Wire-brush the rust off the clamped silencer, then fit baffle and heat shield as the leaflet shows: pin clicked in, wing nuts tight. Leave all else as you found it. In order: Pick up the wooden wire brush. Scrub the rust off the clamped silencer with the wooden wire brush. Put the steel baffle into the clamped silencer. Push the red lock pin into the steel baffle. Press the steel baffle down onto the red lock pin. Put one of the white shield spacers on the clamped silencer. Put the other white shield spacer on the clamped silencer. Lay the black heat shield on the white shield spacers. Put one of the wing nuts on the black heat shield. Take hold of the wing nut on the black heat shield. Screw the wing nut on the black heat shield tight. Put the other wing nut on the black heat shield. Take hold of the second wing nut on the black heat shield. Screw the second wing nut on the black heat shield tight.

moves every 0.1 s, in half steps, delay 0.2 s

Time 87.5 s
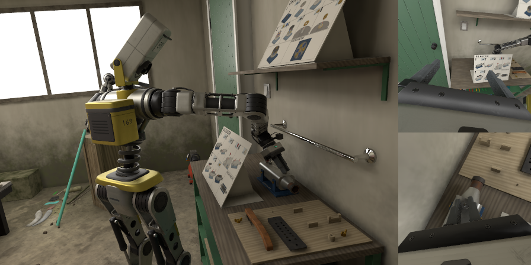C513 R589613515542580458430499428017e550532479 L422510627595530502498514401110e346558603

hold
R500500500500500500512
hold
hold
hold
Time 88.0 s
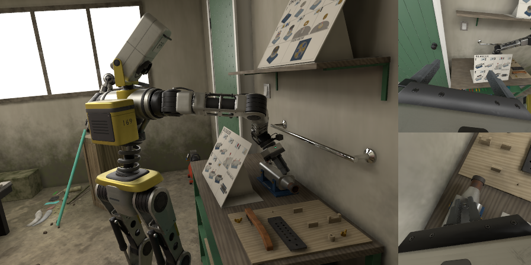C513 R589613515542580458430499428029e550532479 L422510627595530502498514401110e346558603

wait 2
R498482502
R498462502
R497450492500508498500
R494450479500516500537
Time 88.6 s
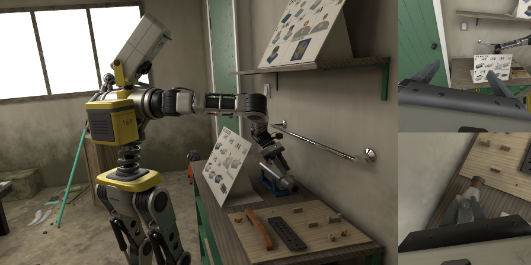C513 R589609515542580458430499428029e550531477 L422510627595530502498514401110e346558603

R493466450502522500500
R492488422500526500500
R493508406500528500500
R492518400500528500500
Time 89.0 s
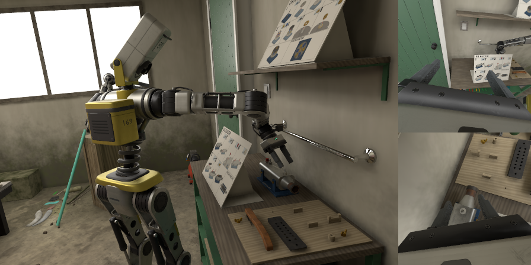C513 R587602505536580452420500440066e548528469 L422510627595530502498514401110e346558603

R490524399500526500500
R488526401498524500500
R487526405498522500500
R483526405498520500500
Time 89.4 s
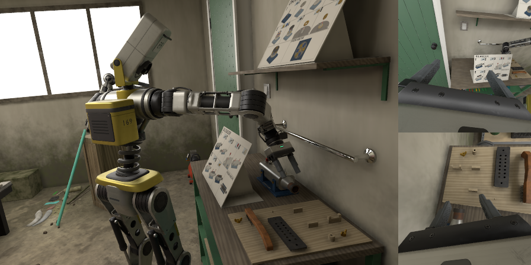C513 R585606484526580446410500457066e544526457 L422510627595530502498514401110e346558603

R479526406498518500500
R475526408498516498500
R467526411496514498500e476492462 Le500500500
R461528415496512498500
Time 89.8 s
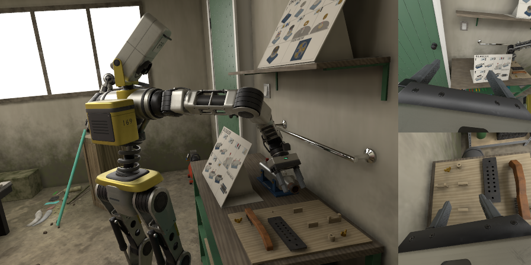C513 R582611466519579442405500468066e540525451 L422510627595530502498514401110e346558603

R456530422496512498500
R452530426496510498500
R454532440496508498500
R457534456496508500500
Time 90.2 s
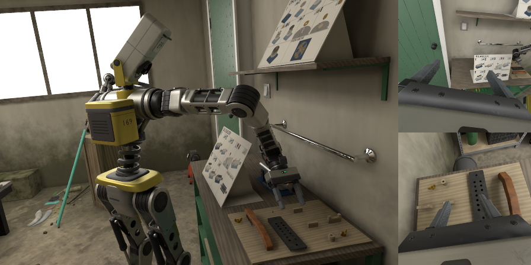C513 R572618446514577438402500478066e535522443 L422510627595530502498514401110e346558603

R471530475498506500500
R487524487498504500500
R496514496
hold
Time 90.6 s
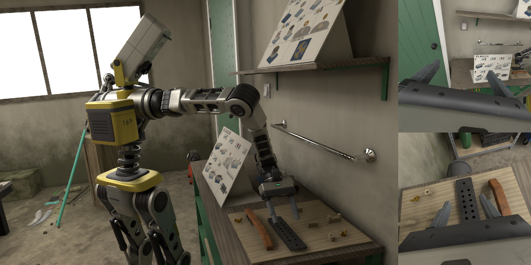C513 R565625439512575435402500482066e536522444 L422510627595530502498514401110e346558603

hold
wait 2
R500516500
R500530502502500498500
R500534502
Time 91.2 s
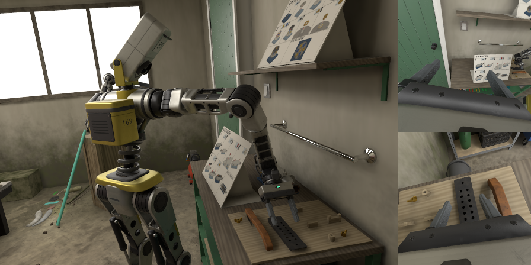C513 R565626439511575435402500483066e537523446 L422510627595530502498514401110e346558603

R500530502500500500500
R498524500
R498516500
R500508500
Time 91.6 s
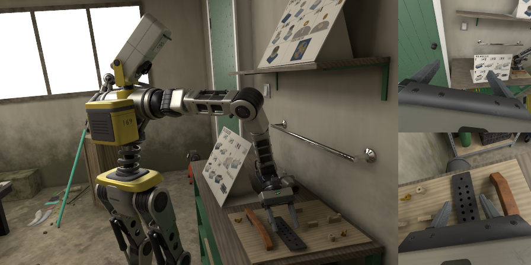C513 R565633439512575435402501483066e540526451 L422510627595530502498514401110e346558603

hold
hold
R500500500500500500460
R500500500500500500460
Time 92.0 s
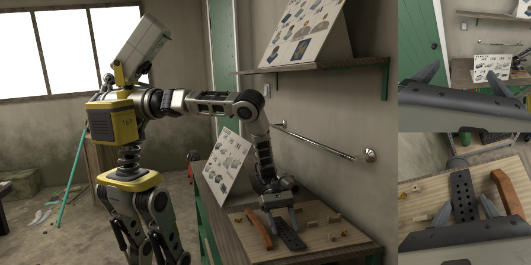C513 R565634439512575435402501483066e541527452 L422510627595530502498514401110e346558603

R500500500500500500460
R500500500500500500490
R500500500500500500490
R500500500500500500490
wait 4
R500482500
R502462502
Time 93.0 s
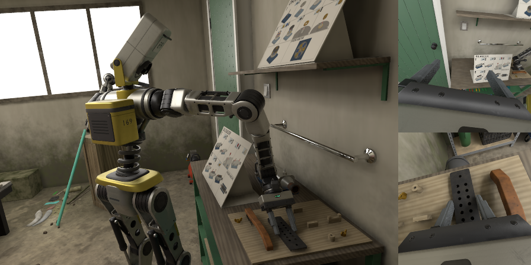C513 R565634439512575435402501483052e541527452 L422510627595530502498514401110e346558603

R517444510502502500500
R536434521502502502500
R554434535504502502500
R565440550
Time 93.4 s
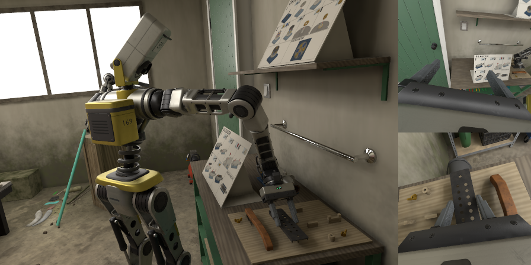C513 R567625441511576436401500483052e537524446 L422510627595530502498514401110e346558603

R562444562504500500500
R553446573504498500500
R537450585504496496500
R519454595503494494500
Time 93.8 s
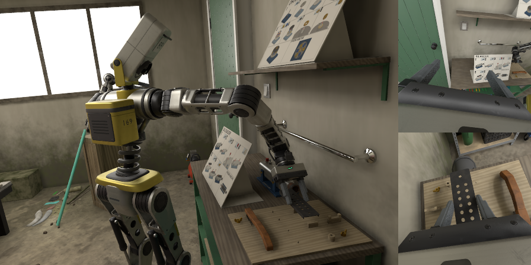C513 R581611454510579439401500484052e537523447 L422510627595530502498514401110e346558603

R502462598501492494500
R492470601501492494500
R486478602501494494500
R484484602501494494500
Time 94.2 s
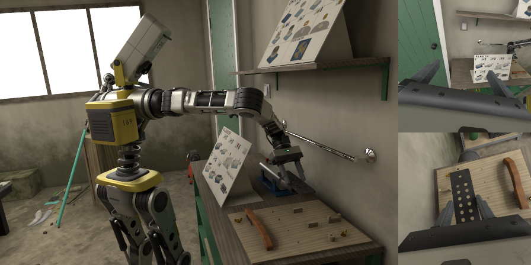C513 R583603473516579441402504479052e540524451 L422510627595530502498514401110e346558603

R484490604501494494500
R486494606499496494500
R493500607498500496500
R499504607498502496500e522518600
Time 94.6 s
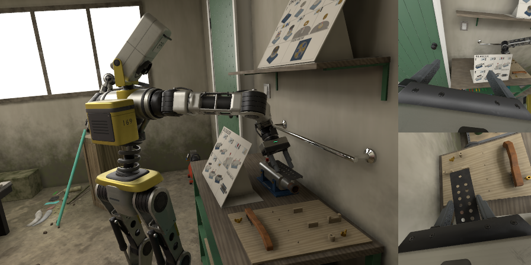C513 R580600498523578442404510475052e547529467 L422510627595530502498514401110e346558603

R506508604498504498500
R514510599498506498500
R517516589498506500500
R517518575496506500500
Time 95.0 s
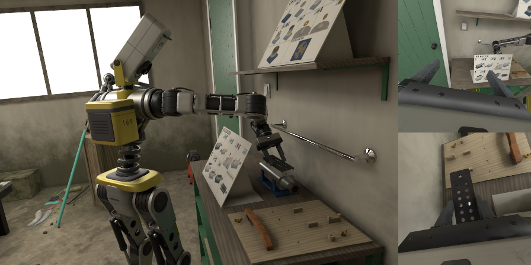C513 R581602521522577440403511478052e551533489 L422510627595530502498514401110e346558603

R515518551496506500500
R511516529
R507510511
hold
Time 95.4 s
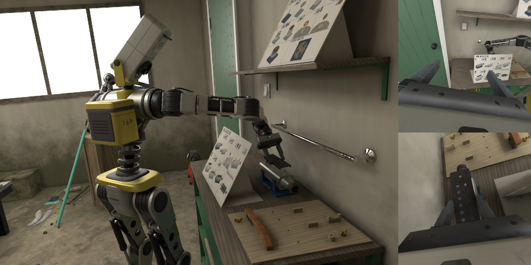C513 R584606533519575437402509482052e548538505 L422510627595530502498514401110e346558603

hold
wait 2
R500500498
R500504498
R500508498502502500500
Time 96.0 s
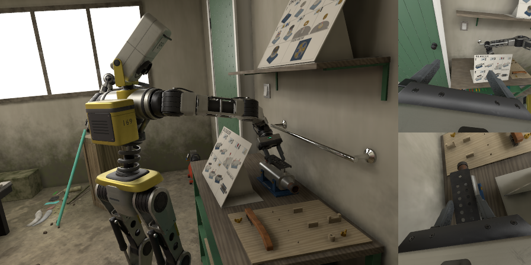C513 R585606533520575437402510481052e548538506 L422510627595530502498514401110e346558603

R500510498
R500508500500500500500
R500508500
R500508500
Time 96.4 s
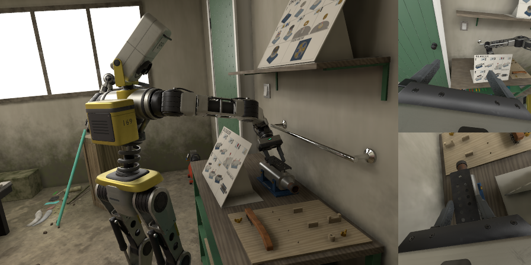C513 R585608533519576438402510482052e548539506 L422510627595530502498514401110e346558603

R500508500
R500510500
R500510500
R500508500
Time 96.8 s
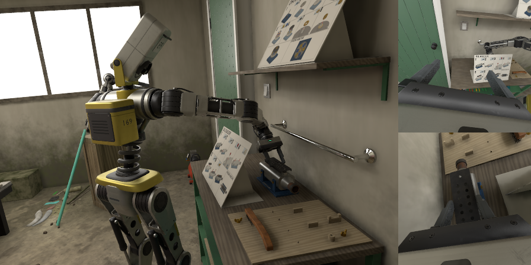C513 R585610533519576438402510482052e548540506 L422510627595530502498514401110e346558603

R500508500
R500506500
hold
R500500500
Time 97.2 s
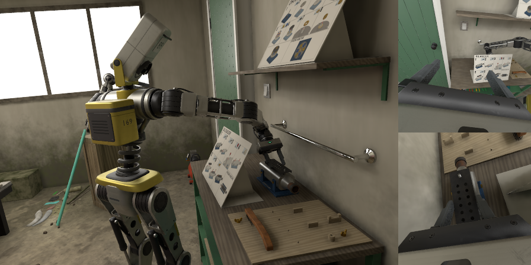C513 R585612533519576438402510482052e547541507 L422510627595530502498514401110e346558603

hold
hold
R500500500500500500512
hold
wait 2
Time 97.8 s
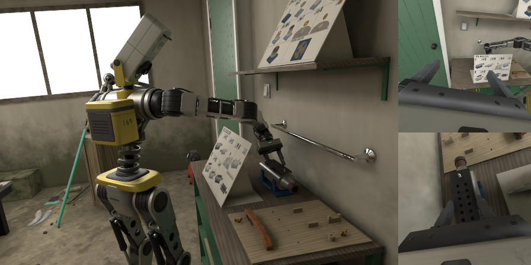C513 R585612533519576438402510482064e547541507 L422510627595530502498514401110e346558603

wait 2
R500482500500498500500
R500464498502492500500
R499458492504480502500
R498462484504468502500
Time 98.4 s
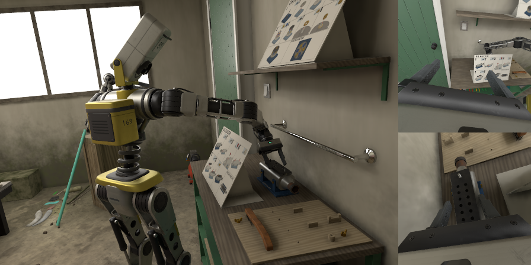C513 R585610533520576438402510480064e548539505 L422510627595530502498514401110e346558603

R500468476504464502500
R499472472504464504500
R497474470505464506500
R497474468504462504467
